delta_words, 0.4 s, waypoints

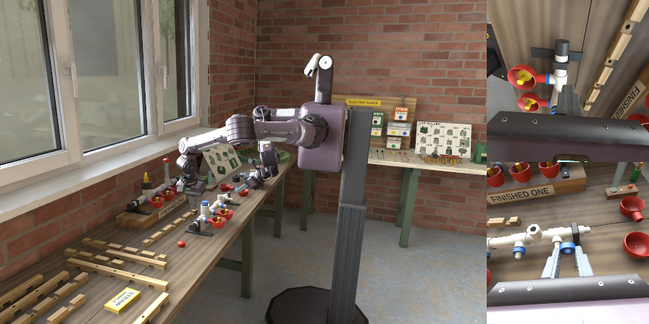R -10 601 1631, -74 63 25, 36 4 93, 24. L -200 575 1353, 8 97 25, -95 0 31, 0. Base. Camera 692, 1 27 96, 100 -2 0

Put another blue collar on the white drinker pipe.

R left 6 down 46 near 28 tipaway 3 ccw 2 tipleft 3 close 24 L away 2 tipaway 0 B500500500
